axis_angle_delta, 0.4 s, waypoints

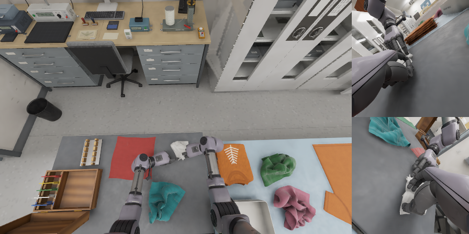R 368 -103 819, 15 8 -99, -24 97 5, 42, tips 15 18 124, 23 75 125, 5 76 125, -11 40 66, -27 37 60. L 331 38 788, 11 -35 -93, -28 89 -37, 0, tips 33 -78 94, 26 -110 121, 5 -40 64, -11 -37 59, -27 -37 55. Base. Camera 220 -2 1737, 41 -1 -91, -3 -100 0

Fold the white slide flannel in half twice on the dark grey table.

right position: 0.1 0.0 -0.2; rotation: 1.00 -0.01 0.00 1.3; gripper: 4.3; thumb: 0.0 0.0 0.0; index: 0.0 0.0 0.0; middle: 0.0 0.0 0.0; ring: 0.0 0.0 0.0; little: 0.0 0.0 0.0
left position: -0.1 0.1 -0.2; rotation: 0.96 0.25 -0.13 0.6; thumb: 0.1 -0.1 0.0; index: -0.1 0.5 0.2; middle: 0.0 0.0 0.0; ring: 0.0 0.0 0.1; little: 0.0 0.0 0.0
base: 0.0 0.0 0.0
